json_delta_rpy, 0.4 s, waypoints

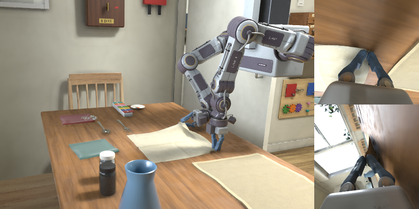R 346 -95 42, 98 1 -18, -18 0 -98, 1. L 329 149 15, 0 0 -100, 0 100 0, 2. Base. Camera 993 1073 463, -39 -89 -25, -92 39 3

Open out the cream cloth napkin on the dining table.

{"right": {"position": {"x": 0.1, "y": 0.1, "z": -1.0}, "rotation": {"roll": -0.1, "pitch": 0.4, "yaw": 0.0}, "grip": 0.51}, "left": {"position": {"x": 0.8, "y": 1.8, "z": 0.0}, "rotation": {"roll": -0.1, "pitch": 0.1, "yaw": 0.0}, "grip": 0.47}, "base": {"forward": 0.0, "left": -0.1, "turn_left": 0.0}}
